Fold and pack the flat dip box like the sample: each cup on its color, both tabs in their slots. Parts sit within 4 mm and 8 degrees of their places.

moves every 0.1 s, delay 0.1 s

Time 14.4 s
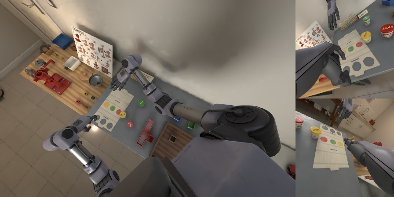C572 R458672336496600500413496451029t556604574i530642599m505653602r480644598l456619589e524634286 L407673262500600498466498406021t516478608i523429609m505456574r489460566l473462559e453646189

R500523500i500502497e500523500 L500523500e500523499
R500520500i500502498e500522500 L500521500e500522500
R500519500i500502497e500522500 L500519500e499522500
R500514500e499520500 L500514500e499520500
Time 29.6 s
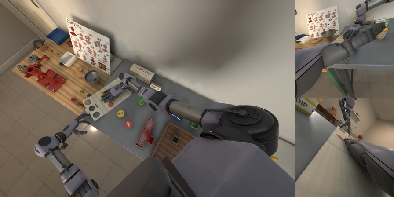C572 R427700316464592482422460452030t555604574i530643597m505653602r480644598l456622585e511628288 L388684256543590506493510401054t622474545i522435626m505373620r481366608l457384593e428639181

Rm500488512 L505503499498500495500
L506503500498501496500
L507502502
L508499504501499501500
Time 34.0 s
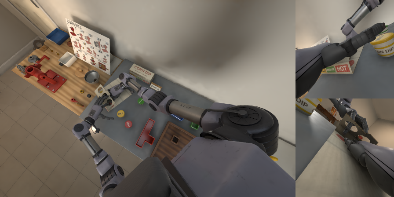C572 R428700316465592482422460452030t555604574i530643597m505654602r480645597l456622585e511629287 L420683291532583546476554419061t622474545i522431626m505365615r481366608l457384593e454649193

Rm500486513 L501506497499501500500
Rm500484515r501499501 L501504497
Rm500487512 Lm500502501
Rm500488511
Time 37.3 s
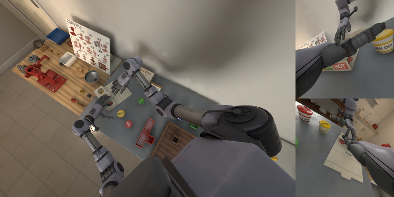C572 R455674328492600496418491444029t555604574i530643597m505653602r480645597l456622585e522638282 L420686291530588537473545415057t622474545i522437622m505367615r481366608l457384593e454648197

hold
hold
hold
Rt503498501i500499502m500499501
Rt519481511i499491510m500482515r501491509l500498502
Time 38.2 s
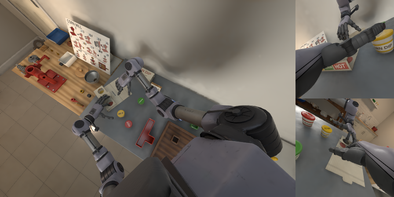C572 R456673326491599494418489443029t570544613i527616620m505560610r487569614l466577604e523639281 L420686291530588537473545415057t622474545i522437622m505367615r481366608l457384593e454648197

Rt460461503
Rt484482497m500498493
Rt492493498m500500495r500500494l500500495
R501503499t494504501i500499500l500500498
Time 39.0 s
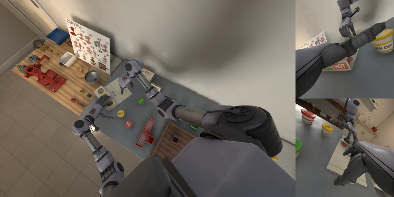C572 R456677326490599493419488443053t515500624i525593627m505543574r489540566l473538560e524639281 L420686291530588537473545415057t622474545i522437622m505367615r481366608l457384593e454648197

R500513499t500509490i500496497
R501510499t500509487i500493493
Rt500510490i499490489
Rt500504494i500491487
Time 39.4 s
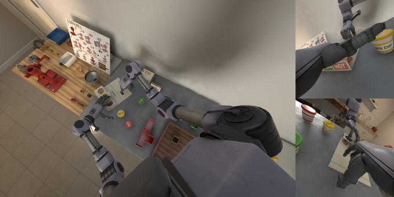C572 R455681325490599493419488443036t516513612i524585621m505543574r489540566l473538560e524640281 L420686291530588537473545415057t622474545i522437622m505367615r481366608l457384593e454648197

Rt500504498i500495493
Ri500496496
R501505500t500503499i500499500 L501513499495499498500
R501512500t500506499i500496499m500500499r500500498l500500499 L501513499493500491500
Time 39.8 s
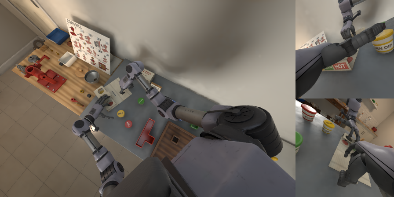C572 R455681325490599493419488443027t516518609i524576610m505543574r489540566l473538560e524640281 L420686291530588537473545415057t622474545i522437622m505367615r481366608l457384593e454648197

R501516500t499500500i500499499m500500501r500499500l500499500 L500514499493500490500
R500514499t500501500m500501500r500500501 L501513498494500494500
R499510497t500497501i500500499m500500501r500500501 L502513498496499499500
R497505496t500498500i500499500 L502513498l499496495
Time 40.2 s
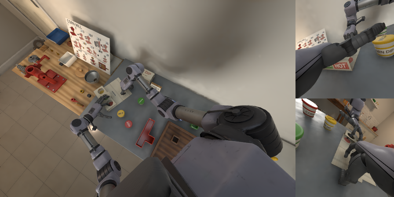C572 R455687325490599493419488443024t515521608i523575610m505544574r489540566l473537559e525640281 L420686291540586532477543413057t622474545i522437622m505367615r481366608l457384592e450646199

R497502496l500501500
R497502495
R497500495 Ll500498498
R499496496499500501500t500500501 Ll500499499
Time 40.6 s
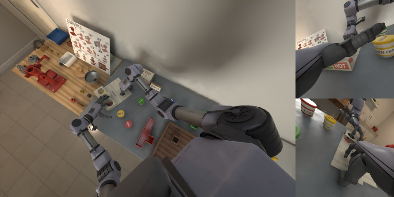C572 R454687324490599493419488443026t515518608i523574610m505543575r489540566l473538559e524640280 L420686291540586533478544413056t622474545i522438622m505367615r481366608l457382591e450646199

R500492497498500503500 Ll500501500
R500489497497500504500 Ll500501501
R500488498497500504500
R499488498497500504500t501503499 Ll499496496
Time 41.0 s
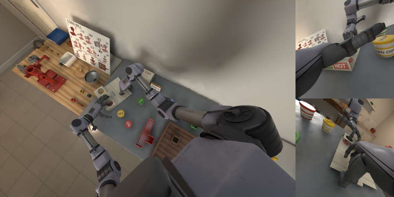C572 R453683324486599491419483444028t515516609i523574610m505543575r489540566l473538560e524640280 L420686291540586533478544413056t622474545i522438622m505367615r481366608l457384592e450646199

R499488497497500504500 Ll499496495
R498487496497500504500t501504499 Ll500498498
R497488495497500504500 Ll500501501
R497489495496500504500t502505499 Ll500501501
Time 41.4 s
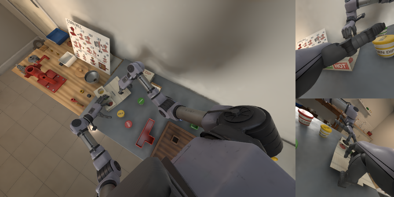C572 R453678323481597487420477444028t515516609i523574610m505543575r489540566l473538560e526641281 L420686291540586533478544413056t622474545i522438622m505367615r481366608l457381590e450646199

R498491497497500504500 Ll501502502
R502495500t502506498
R507506503501500498500t502506498
R510520507504500493500t501506499
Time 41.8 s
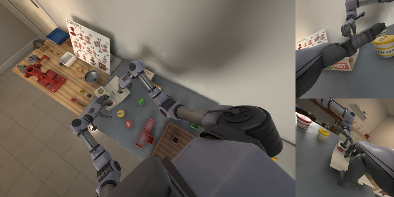C572 R452675323477596485421473445025t516519608i523574610m505543575r489540566l473538560e527641282 L420686291540586533478544413056t622474545i522438622m505367615r481366608l457383592e450646199

R509523508505500492500t499499501
R506514504t499497501
hold
hold
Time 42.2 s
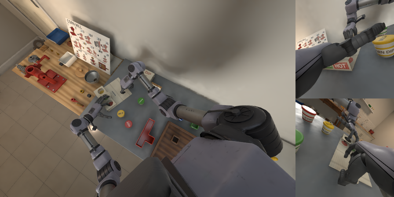C572 R456682326485598489419482444024t516520608i523574610m505543575r489540566l473538560e527640282 L420686291540586533478544413056t622474545i522438622m505367615r481366608l457383592e450646199

hold
R500507500502500497500 L502514497497499498500
R500514500503500495500 L502514497498499495500
R500515499503500496500
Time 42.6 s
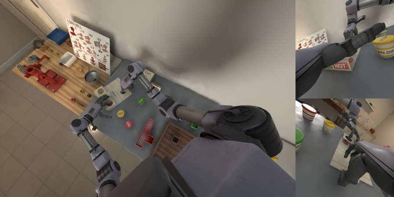C572 R455683326487599491419485444025t516519608i523574610m505543575r489540566l473538560e526640282 L420686291542585533479544413056t622474545i522438622m505367615r481366608l457383591e450646199

R500512498 L502514498l500502502
R499506497 Lm500501500l501503503
R497502496 Ll501504504
R497502495 Lm500501499
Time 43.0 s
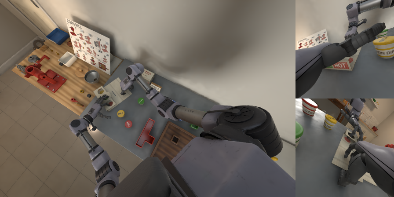C572 R455687325490599493419488443025t516519608i523574610m505543575r489540566l473538560e525640281 L420686291544583534480546413056t622474545i522437622m505368615r481366608l457383592e449646199

R497501495 Ll500502501
R499498496499500501500t499499501 Ll499498497
R500494497498500502500 Ll499496495
R500490498498500503500
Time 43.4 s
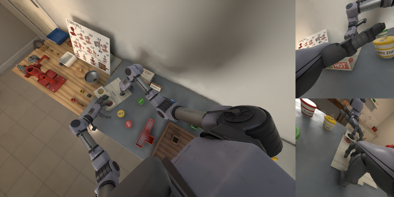C572 R454686324489599493419487443026t515518609i523574610m505543575r489540566l473538560e524640279 L420686291543583534480546414056t622474545i522437622m505369614r481366608l457383592e449646199

R500488499498500503500 L502513498496500500500l499496495
R500490499498500503500t501502500 Ll499496495
R500491499497500503500 Lm500501500
R500493498498500503500 Lm500501499
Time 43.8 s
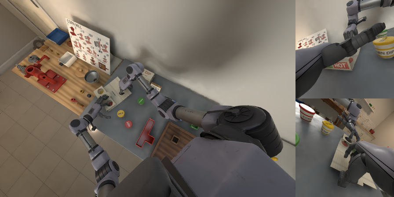C572 R453682324485598490419482444027t515517609i523574610m505543575r489540566l473538560e525640280 L420686291544583533480546413056t622474545i522437622m505368614r481366608l456381589e448646199

R500494499498500502500t501503499 L503513498
R500496498t500504499 Lm500501500
R500497498499500501500 Lm500501500
R499498498
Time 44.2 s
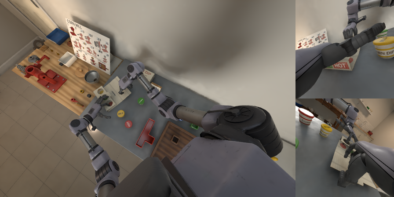C572 R453679323483598488420479444027t515517609i523574610m505543575r489540566l473538560e526640281 L420686291544583533480545413056t622474545i522437622m505368613r481366608l456380589e448646199

R499499498499500501500t501505499
hold
R500500499
Rt501506498
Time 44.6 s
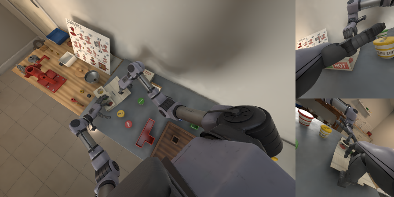C572 R453679323482597487420477444027t515517609i523574610m505543575r489540566l473538560e526640281 L420686291544583533480545413056t622474545i522438622m505368612r481366608l456380589e448646199

hold
R500501498500500501500
R500499498497500505500t500506499 L503513498496499501500
R501498499493500510500 L503513498495499501500
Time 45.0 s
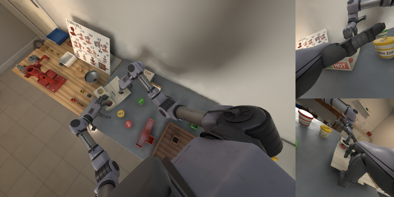C572 R453678323480597487420476444026t516517608i523574610m505543575r489540566l473538560e527641281 L420686291544583533480545413056t622474545i522438622m505368612r481366608l456380589e448646199

R501497499491500513500
R501495499490500514500t501506500
R500492498490500513500 Lm500501500
R499490498491500512500
